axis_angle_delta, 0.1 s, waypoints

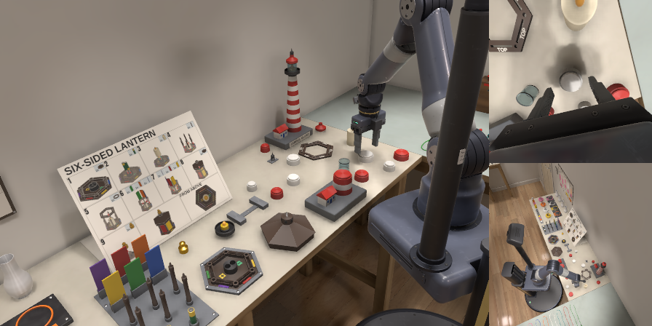R 453 -22 52, -1 1 -100, 20 -98 -1, 70. Base. Camera -595 733 772, 82 -25 -52, -34 -94 -8

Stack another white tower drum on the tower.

position: -0.1 0.1 -0.2; rotation: -0.27 -0.60 0.75 0.3
base: 0.0 0.0 0.0
